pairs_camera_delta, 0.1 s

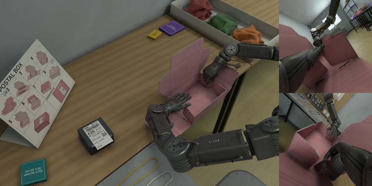R 356 -49 1438, -15 73 67, -79 32 -52, 0, tips 13 28 91, 17 40 92, 6 39 52, -9 36 46, -18 35 42. L 196 88 1351, 37 38 85, -61 79 -8, 25, tips 47 -87 63, 22 -121 80, 3 -129 86, -15 -122 81, -33 -103 72. Base. Camera 1076, 1 -67 -74

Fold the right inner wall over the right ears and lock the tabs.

R: position x=+0 y=+3 z=+2 rotation rx=-1.0 ry=-0.3 rz=-0.4 grip=+1 thumb thumb_x=+0 thumb_y=-2 thumb_z=+0 index index_x=-1 index_y=+2 index_z=+1 middle middle_x=+0 middle_y=-1 middle_z=+1 ring ring_x=+0 ring_y=+0 ring_z=+0 little little_x=+0 little_y=+0 little_z=+0 | L: position x=+0 y=+4 z=+3 rotation rx=-0.7 ry=+0.4 rz=-0.5 grip=+1 thumb thumb_x=+1 thumb_y=+1 thumb_z=+1 index index_x=+0 index_y=+0 index_z=+0 middle middle_x=+0 middle_y=+0 middle_z=+0 ring ring_x=+0 ring_y=+0 ring_z=+0 little little_x=+0 little_y=+1 little_z=+1 | base forward=+0 left=+0 turn_left=+0.0
